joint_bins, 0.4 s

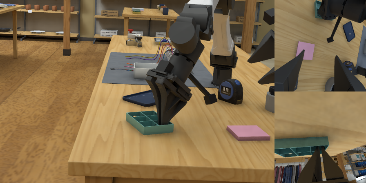R joints 57 43 72 32 107 24, 388 137 21, 53 27 -80, -45 89 0, 6. L joints 68 -65 141 69 107 -116, 196 193 158, 47 -40 -79, -8 -91 42, 75. Camera 669 1071 341, -22 -94 -25, -98 21 5

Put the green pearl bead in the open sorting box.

128 128 132 124 128 128 10 128 128 128 128 128 128 255
